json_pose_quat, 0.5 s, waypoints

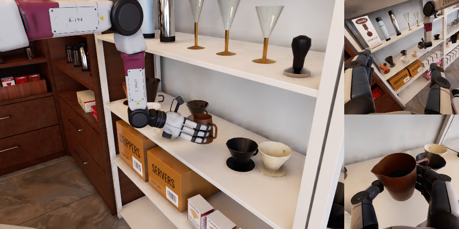R 465 -670 96, 36 -86 -36, -91 -40 5, 59, tips 0 -43 145, 23 33 147, 0 34 147, -23 36 146. L 460 118 405, 30 -95 -8, -88 -24 -41, 126, tips 0 76 145, 23 -74 147, 0 -74 147, -23 -74 147. Camera -433 -729 535, 91 17 -39, 17 -99 -2
{"right": {"position": [0.465, -0.670, 0.096], "rotation": [0.326, 0.697, -0.439, 0.464], "gripper": 0.059, "thumb": [0.000, -0.043, 0.145], "index": [0.023, 0.033, 0.147], "middle": [0.000, 0.034, 0.147], "ring": [-0.023, 0.036, 0.146]}, "left": {"position": [0.460, 0.118, 0.405], "rotation": [0.276, 0.487, -0.549, 0.620], "gripper": 0.126, "thumb": [0.000, 0.076, 0.145], "index": [0.023, -0.074, 0.147], "middle": [0.000, -0.074, 0.147], "ring": [-0.023, -0.074, 0.147]}}

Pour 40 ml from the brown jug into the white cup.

{"right": {"position": [0.511, -0.618, 0.149], "rotation": [0.407, 0.703, -0.382, 0.442], "gripper": 0.045, "thumb": [0.000, -0.017, 0.140], "index": [0.023, 0.020, 0.144], "middle": [0.000, 0.020, 0.144], "ring": [-0.023, 0.023, 0.144]}, "left": {"position": [0.460, 0.119, 0.404]}}
